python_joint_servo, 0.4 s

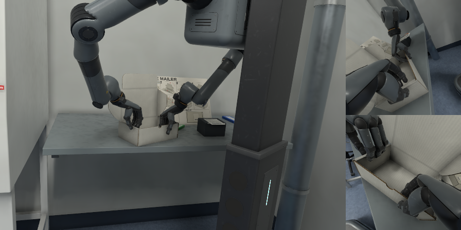R joints 37 56 -100 100 -1 -32 113, 399 -131 844, -23 24 -94, 97 5 -22, 0, tips 18 39 122, 24 53 122, 6 53 122, -13 51 120. L joints 51 42 -100 73 -29 26 72, 451 32 884, 0 -13 -99, 1 99 -13, 12, tips 17 -34 122, 25 -65 124, 6 -62 124, -14 -66 121. Torso joints 871. Base. Camera -469 832 1224, 64 -74 -22, -74 -67 8
right.servo_j([0.652, 0.976, -1.748, 1.748, -0.013, -0.567, 1.979])
right.gripper.move(0.000)
right.move_thumb(0.018, 0.039, 0.122)
right.move_index(0.024, 0.053, 0.122)
right.move_middle(0.006, 0.053, 0.122)
right.move_ring(-0.013, 0.051, 0.120)
left.servo_j([0.883, 0.730, -1.741, 1.270, -0.498, 0.454, 1.250])
left.gripper.move(0.012)
left.move_thumb(0.017, -0.034, 0.122)
left.move_index(0.025, -0.065, 0.124)
left.move_middle(0.006, -0.062, 0.124)
left.move_ring(-0.014, -0.066, 0.121)
torso.move(0.871)
base.move(0.000, 0.000, 0.000)

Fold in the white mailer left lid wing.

right.servo_j([0.646, 0.959, -1.752, 1.723, -0.009, -0.562, 1.978])
right.move_thumb(0.021, 0.064, 0.111)
right.move_index(0.023, 0.042, 0.117)
right.move_middle(0.006, 0.050, 0.120)
right.move_ring(-0.013, 0.050, 0.119)
left.servo_j([1.310, 0.687, -2.115, 1.442, -0.627, 0.317, 1.738])
left.gripper.move(0.023)
left.move_thumb(0.017, -0.027, 0.123)
left.move_index(0.025, -0.067, 0.124)
left.move_middle(0.006, -0.067, 0.124)
left.move_ring(-0.014, -0.068, 0.121)
